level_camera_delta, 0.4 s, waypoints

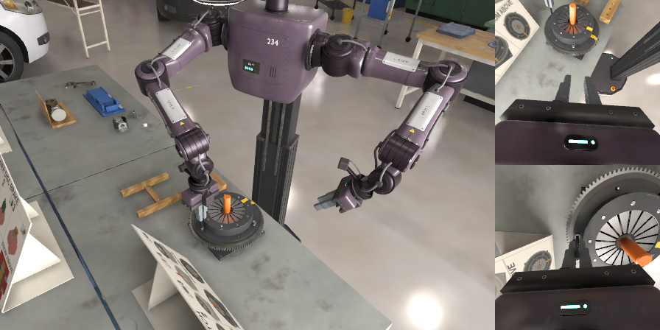R -105 818 793, 0 100 0, 67 0 74, 6. L 252 699 747, -60 74 31, 46 0 89, 24. Base. Camera 951, 3 61 79, 100 -5 0

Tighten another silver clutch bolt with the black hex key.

R500493500500455500495 L500500500 B500500500
